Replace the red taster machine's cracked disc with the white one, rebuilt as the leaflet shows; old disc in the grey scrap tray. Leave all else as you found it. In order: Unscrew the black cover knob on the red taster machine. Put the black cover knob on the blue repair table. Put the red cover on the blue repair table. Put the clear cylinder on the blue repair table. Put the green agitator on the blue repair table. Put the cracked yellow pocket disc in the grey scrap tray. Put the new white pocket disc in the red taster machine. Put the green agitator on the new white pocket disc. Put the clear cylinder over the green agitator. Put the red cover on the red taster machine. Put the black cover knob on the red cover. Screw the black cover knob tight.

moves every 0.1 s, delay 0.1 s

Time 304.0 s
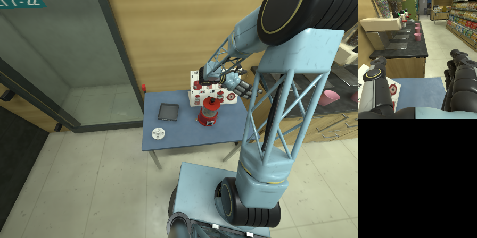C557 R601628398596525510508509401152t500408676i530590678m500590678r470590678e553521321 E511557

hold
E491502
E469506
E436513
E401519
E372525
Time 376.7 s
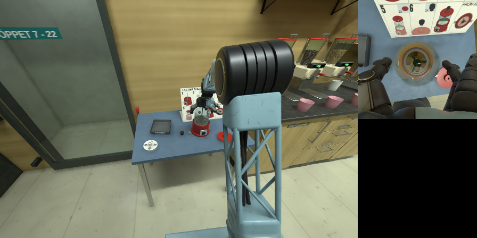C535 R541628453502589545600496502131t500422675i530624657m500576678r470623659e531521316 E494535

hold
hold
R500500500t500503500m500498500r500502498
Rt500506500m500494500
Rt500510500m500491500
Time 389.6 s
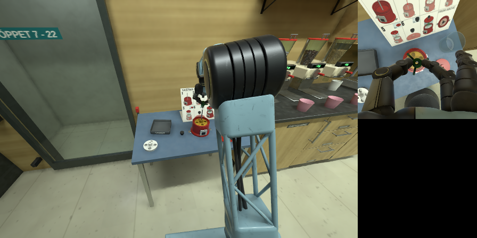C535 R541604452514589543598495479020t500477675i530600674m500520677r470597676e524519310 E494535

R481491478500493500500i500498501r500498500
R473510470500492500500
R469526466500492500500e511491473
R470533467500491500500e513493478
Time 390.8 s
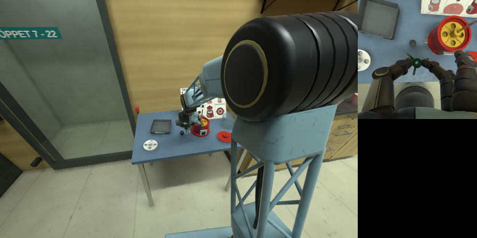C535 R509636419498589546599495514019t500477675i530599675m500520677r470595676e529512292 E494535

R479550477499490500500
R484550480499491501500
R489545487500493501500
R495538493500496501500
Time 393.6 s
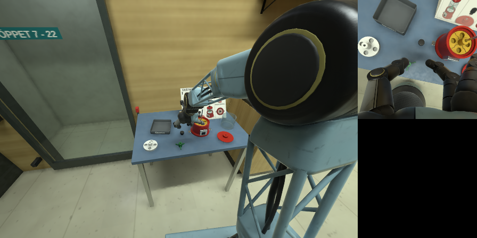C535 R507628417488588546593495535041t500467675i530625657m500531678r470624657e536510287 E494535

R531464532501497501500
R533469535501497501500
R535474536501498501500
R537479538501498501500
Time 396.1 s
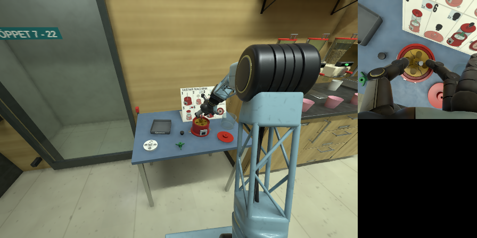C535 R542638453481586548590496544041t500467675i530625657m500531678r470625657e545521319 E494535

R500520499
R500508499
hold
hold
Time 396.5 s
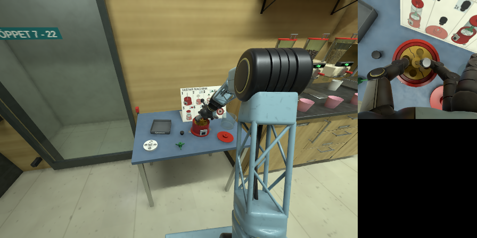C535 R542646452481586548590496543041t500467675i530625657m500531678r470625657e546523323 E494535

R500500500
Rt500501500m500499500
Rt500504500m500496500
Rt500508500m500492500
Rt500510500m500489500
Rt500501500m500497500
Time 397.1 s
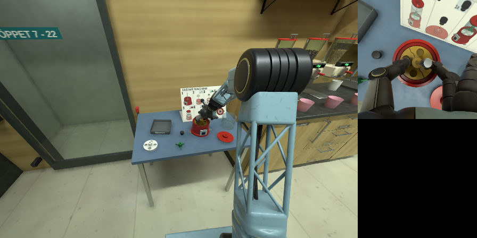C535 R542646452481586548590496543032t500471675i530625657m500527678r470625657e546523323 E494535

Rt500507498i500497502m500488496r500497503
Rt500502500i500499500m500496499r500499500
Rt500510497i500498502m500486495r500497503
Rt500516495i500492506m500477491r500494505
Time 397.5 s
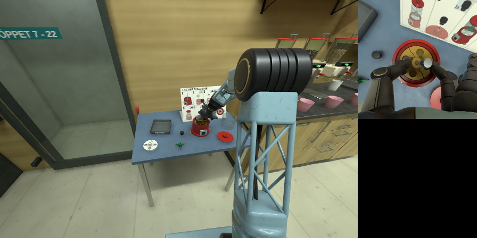C535 R542646452481586548590496543024t500474675i530622659m500521677r470623659e546523323 E494535

Rt500518494i500492506m500473489r500492506
Ri500492506r500491507
Ri500492505r500492506
Ri500492505
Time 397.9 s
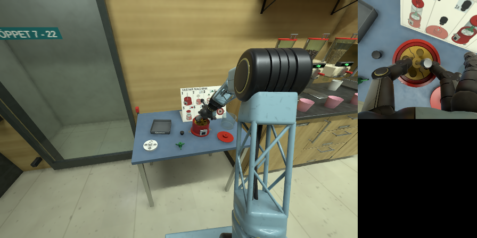C535 R542646452481586548590496543021t500476675i530615665m500520677r470611668e546523323 E494535

Ri500492505r500499501
Ri500492505
Ri500492504
Ri500492504
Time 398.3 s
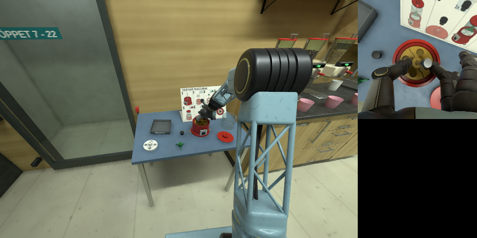C535 R542646452481586548590496543021t500476675i530605671m500520677r470608670e546523323 E494535

R500498500i500493504
R500493500
R500486500i500495503r500499500
R500476500
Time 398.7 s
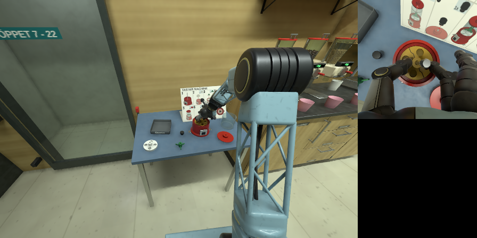C535 R542644452481586548590496544021t500476675i530598675m500520677r470608670e546523323 E494535

R501466500
R501460500t500517493r500495503
R500460500r500493504
R500460501
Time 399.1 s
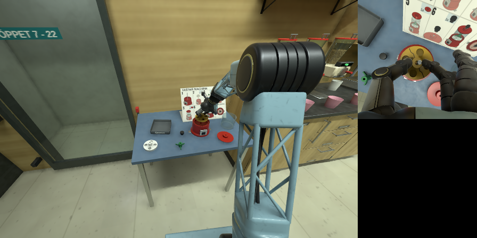C535 R542631452481586548590496543021t500476675i530595676m500520677r470605671e545520318 E494535

R500460500
R500459500
R500460500r500498501
R501460501
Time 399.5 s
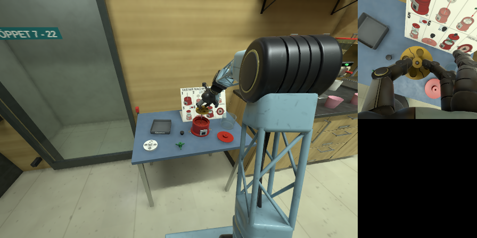C535 R542614452481586548590496543021t500476675i530595676m500520677r470600674e544518312 E494535

R498462501
R490468501500501500500
R479478502
R464491504500502500500
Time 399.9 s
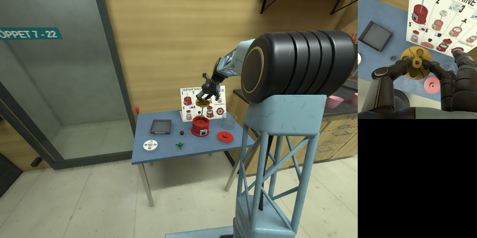C535 R540600453481586548590496543021t500476675i530595676m500520677r470599675e542516308 E494535

R452503505500503500500
R446512506500504500500
R446518505501504500500
R448522505501504500500
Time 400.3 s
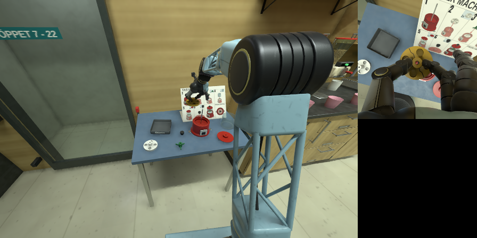C535 R521602455484586549592496539021t500476675i530595676m500520677r470599675e537517309 E494535

R448524504500503500500
R449526504500503500500
R451528505500503500500
R452529505501504500500
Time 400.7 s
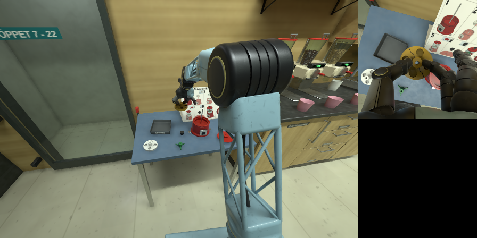C535 R500612457486586549594496534021t500476675i530595676m500520677r470599675e528519313 E494535

R452531504501504500500
R453533503501503500500
R456535504500503500500
R459538504500504500500e473518516
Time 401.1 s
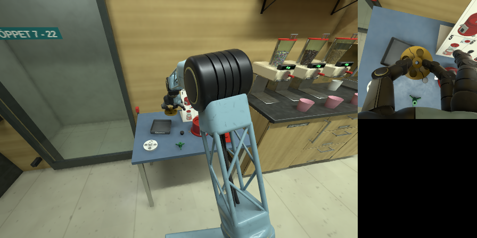C535 R480625459489586550596495529021t500476675i530595676m500520677r470599675e516525319 E494535

R461540504501504500500e479518518
R467542502501503500500e483518519
R472542502500503501500e486517519
R483535501e489514515
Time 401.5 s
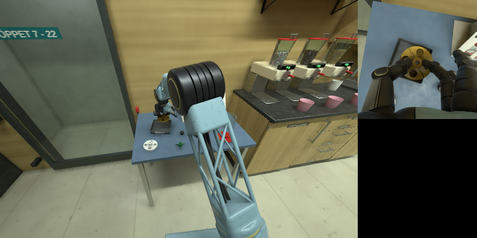C535 R466642461492586551597495524021t500476675i530595676m500520677r470599675e506532326 E494535

R492524500e493509509
R498511499501501500500e497504503
Re499501501
hold
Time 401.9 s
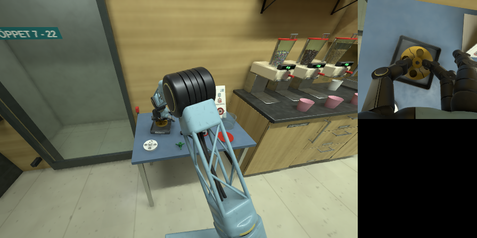C535 R462651461492586551597496522021t500476675i530595676m500520677r470599675e503536331 E494535

R501499500
hold
hold
R501508500
R501517500
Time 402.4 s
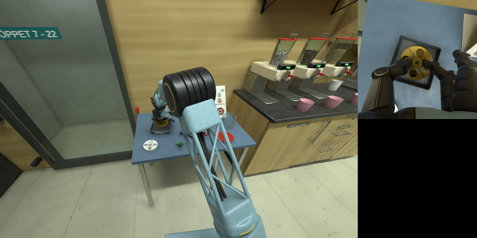C535 R462651461492585551597496522021t500476675i530595676m500520677r470599675e503537331 E494535

R501526500
R501527500
R501522500
R500515500
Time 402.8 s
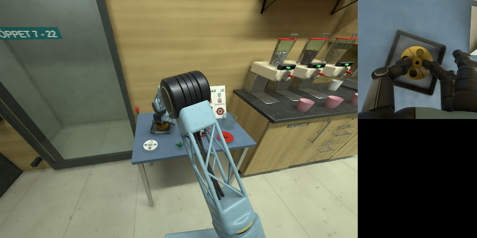C535 R462661461493586551597496522021t500476675i530595676m500520677r470599675e501540334 E494535

R500506499
hold
hold
R501501500499499500500t500513496m500479492r500499500
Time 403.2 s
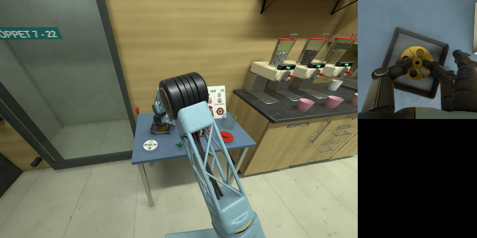C535 R462664461492585552597496522021t500476675i530595676m500520677r470599675e499541335 E494535

Rt500504499m500493498
R501500500t500499500m500500501r500501500
Rm500501500r500501500
R500499500t500499500
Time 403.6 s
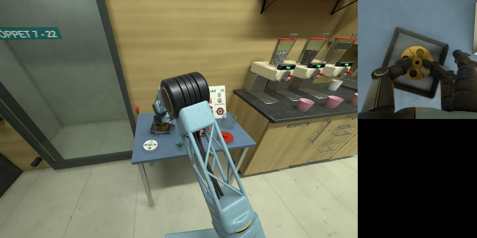C535 R463663461492586551597496523023t500475675i530595676m500522678r470599675e500541335 E494535

R500498500m500500499
R500492500t500497500m500502500
R500485500t500493500i500510495m500508500r500508495
R499476498500499500500t500491500i500519490m500509500r500514491
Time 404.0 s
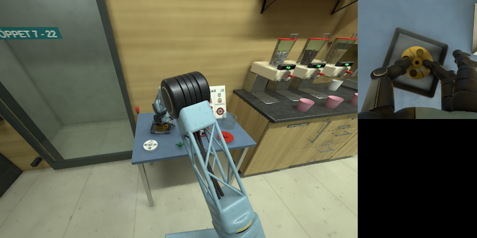C535 R463662461492586551597496523027t500473675i530595676m500523678r470599675e501541335 E494535

R498472493t500494500i500523486m500507500r500519487
R494473480500498500500t500498500m500503500r500516489
R490477466500497500500i500509493r500513490e514478475
R487485455499496500500i500508493e517477473
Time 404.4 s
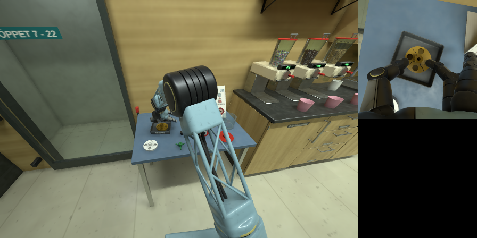C535 R461651456491586551597496525041t500467675i530617663m500531678r470619662e503535329 E494535

R487490451499496500500e516478473
R484495448499496500500r500504497e514480474
R484498448499497500500i500502498e514483476
R485502449499497500500r500503497e512486479
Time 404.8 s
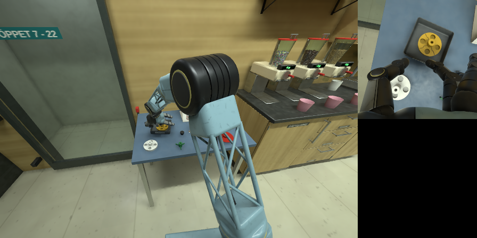C535 R455647436488586550595496530041t500467675i530624658m500531678r470623659e509526318 E494535

R485506449499496499500i500501499e511488481
R485511451498496499500e508491486
R487515457498497500500e506495491
R491517471499497500500e502498497
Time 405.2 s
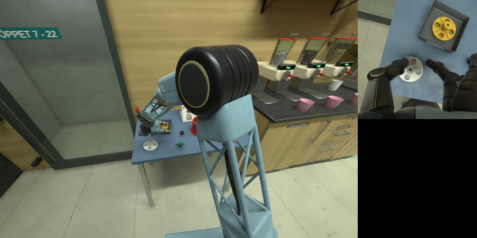C535 R448650415486586549594496535041t500467675i530624657m500531678r470624657e513521309 E494535

R496515484
R499510494499499500500
hold
hold
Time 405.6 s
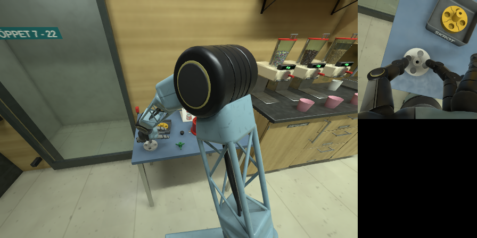C535 R447656409485587548593496537041t500467675i530624657m500531678r470624657e513521308 E494535

R500500501
Re503501503
hold
hold
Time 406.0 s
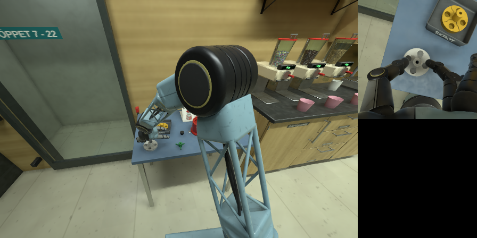C535 R447656409485587548593496537041t500467675i530625657m500531678r470624657e513521309 E494535

hold
R501504501
R502509502
R501516501e494505509
R500519500e494506511
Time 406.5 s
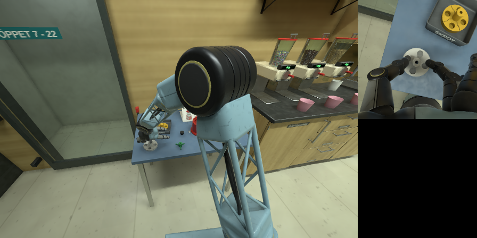C535 R447657410485587548593496537041t500467675i530625657m500531678r470624657e513521310 E494535

R500517500e494506509
R501511500e494504505
R501505500e496502502
R500502500e498501500
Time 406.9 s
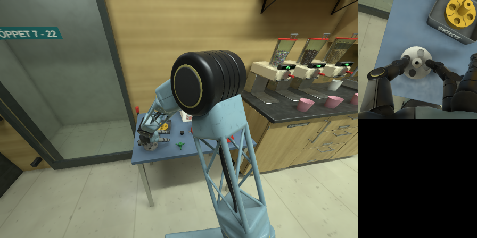C535 R447664410485587548593496537041t500467675i530625657m500531678r470624657e510524314 E494535

Re500501500
hold
Rm500499500
Rt500504500m500496500
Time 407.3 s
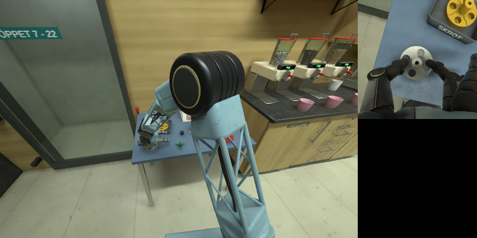C535 R447664410485587548593496537041t500467675i530625657m500531678r470624657e510524314 E494535

Rt500508500m500492500
Rt500511500m500490500
Rt500502500i500500501m500497500
Rt500508498i500496504m500488496r500495504
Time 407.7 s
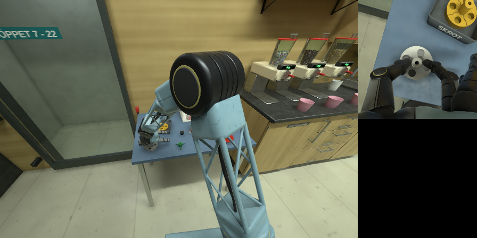C535 R447664410485587548593496537026t500474676i530625657m500523678r470624657e510524314 E494535

Rt500512496i500493506m500479492r500493506
Rt500517493i500493506m500473488r500493506
Ri500492506m500476490r500492506
Rt500518493i500492506m500475489r500492506
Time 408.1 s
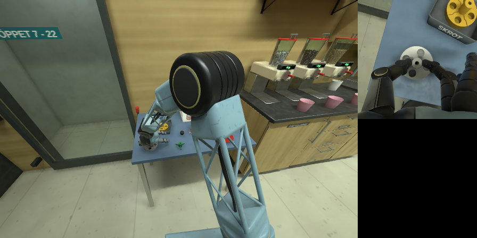C535 R447664410485587548593496537021t500476675i530618662m500520677r470618662e510524314 E494535

Ri500492506r500492506
Rt500517494i500492505r500492505
Ri500492505r500492505
Ri500492505r500492505
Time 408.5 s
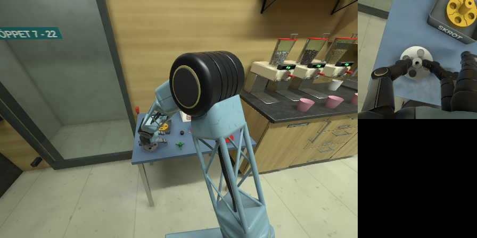C535 R447664410485587548593496537021t500476675i530609669m500520677r470608669e510524314 E494535

Ri500492505r500492505
R500498500i500492504r500492504
R500492500i500495502r500496502
R502484501i500497501r500497501
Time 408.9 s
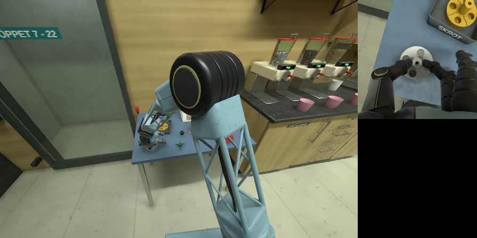C535 R447664410485587548593496537021t500476675i530599674m500520677r470599675e510524314 E494535

R511471505i500496501r500497501
R522462510
R531457514e532486485
R536459517500499500500e526487482
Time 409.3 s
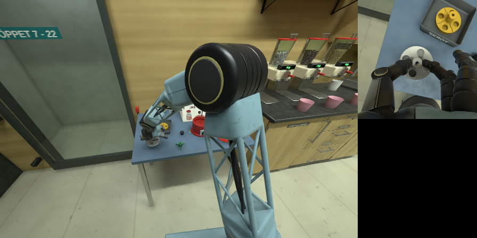C535 R453652412485587548593496537021t500476675i530595676m500520677r470595676e518520311 E494535

R539461518e526489484
R541463519500499500500e528491487
R543464520500499500500
R543466520
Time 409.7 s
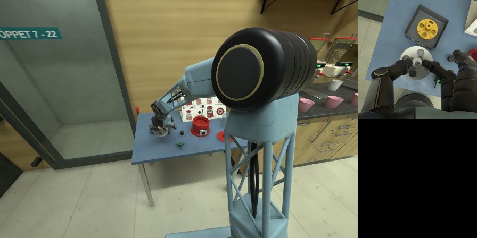C535 R469636420484586548592496538021t500476675i530594676m500520677r470595676e529516304 E494535

R543467520499499500500
R544468520
R545468521500499500500
R545470521
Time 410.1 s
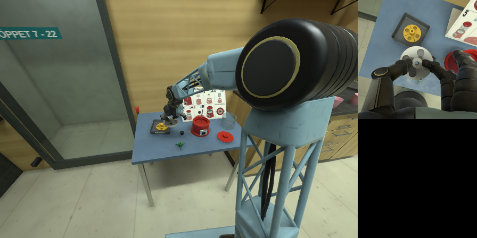C535 R487623428484587547592496539021t500476675i530594676m500520677r470595676e538513300 E494535

R545471521500499500500
R546472522
R548473522500499500500
R548474522
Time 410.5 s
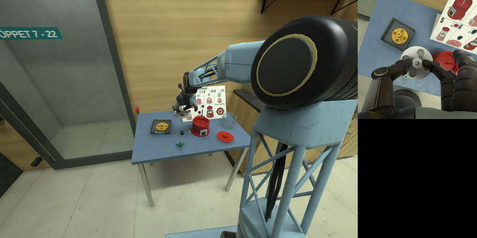C535 R505611436483587547591496541021t500476675i530594676m500520677r470595676e544513299 E494535

R548476522500499500500
R549478522
R551483523500499499500
R550489522
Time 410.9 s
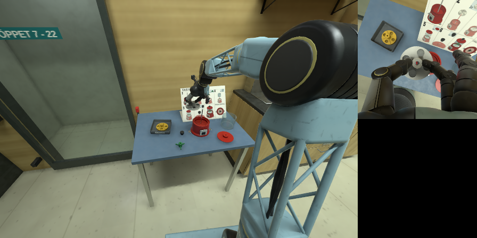C535 R525601445482587546591496542021t500476675i530594676m500520677r470595676e550514301 E494535

R543501519500499500500
R533513515
R519519509
R507518503
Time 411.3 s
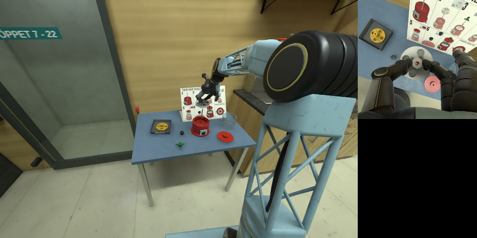C535 R541603452482587546590496543021t500476675i530594676m500520677r470595676e556517308 E494535

R501511500
hold
hold
hold
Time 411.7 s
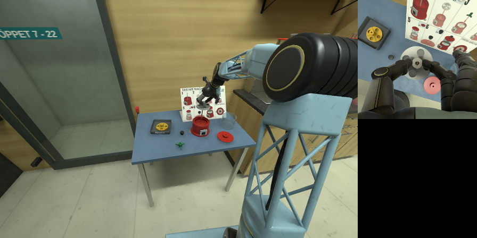C535 R542607453482587546590496543021t500476675i530594676m500520677r470595676e557518310 E494535

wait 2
R500502499
R499505499e504501500
R500509500
R500511500
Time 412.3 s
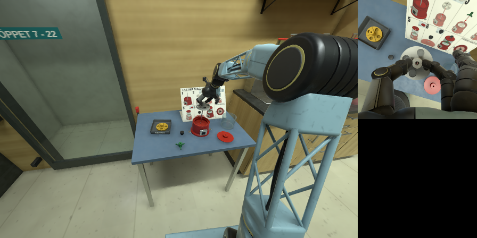C535 R542608453482587546590496543021t500476675i530594676m500520677r470595676e557518310 E494535

R500514500
R499514499
R500509500
hold
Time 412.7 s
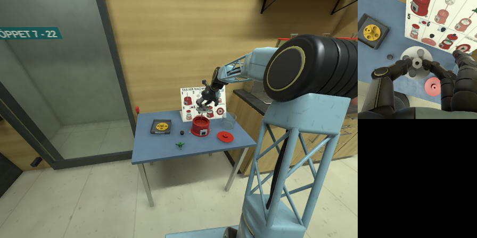C535 R542613453482587546590496543021t500476675i530594676m500520677r470595676e558518311 E494535

hold
hold
hold
R500507500
R500517500
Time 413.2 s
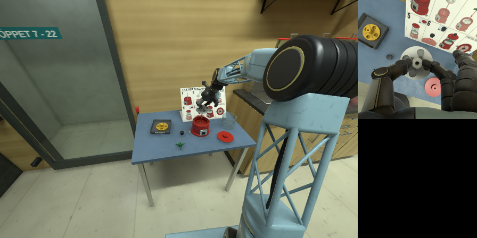C535 R542614453482587546590496543021t500476675i530594676m500520677r470595676e558518311 E494535

R500529500
R500536499
R500540499
R500540500
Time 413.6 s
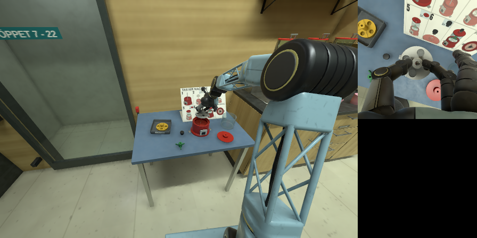C535 R542627453482587546590496543021t500476675i530594676m500520677r470595676e559520315 E494535

R500535500
R500530499
R500522499
R500516499
